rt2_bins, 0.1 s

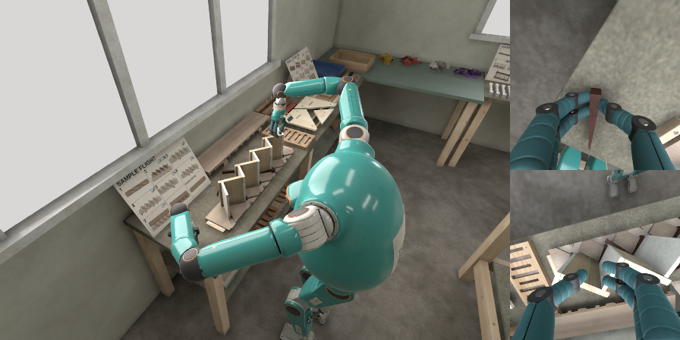R 451 -397 239, 0 0 -100, 19 98 0, 20, tips 0 -19 145, 12 18 147, -12 18 146. L 484 270 22, -11 -6 -99, 55 -84 -1, 7, tips 0 12 145, 12 -13 147, -12 -13 146. Base. Camera -98 733 1064, 40 -65 -65, -86 -52 -1

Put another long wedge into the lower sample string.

0 128 128 128 128 128 128 214 128 128 128 128 128 128 128 128 128 128 128 132 128 128 128 255 128 128 128 128 128 128 128 128 128 128 128 128
